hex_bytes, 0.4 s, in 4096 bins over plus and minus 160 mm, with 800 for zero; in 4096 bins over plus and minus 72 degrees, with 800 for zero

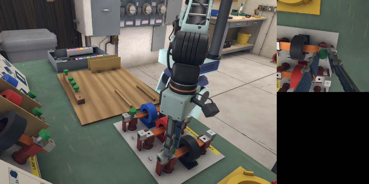R 116 386 395, 0 100 0, -59 0 -81, 25. Base. Camera 491, 3 48 87, 100 -5 0

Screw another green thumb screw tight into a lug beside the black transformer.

8008008007FF7FE800BC8800800800
